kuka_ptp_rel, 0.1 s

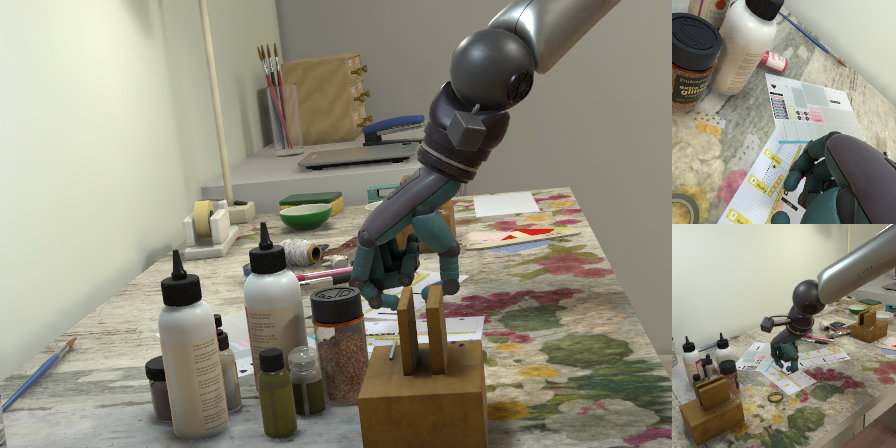R joints -51 70 49 78 94 -35 -128, 156 630 30, -2 -10 -99, 17 98 -10, 9, tips 17 30 107, 17 65 109, 6 43 74, -10 40 66, -22 39 59. Torso joints 645. Camera -756 688 300, 98 1 -19, -1 -99 -12

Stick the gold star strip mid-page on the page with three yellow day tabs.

PTP_REL {A1 0.08, A2 -0.06, A3 0.08, A4 0.06, A5 0.04, A6 -0.06, A7 -0.06}
GRIP(8.5)
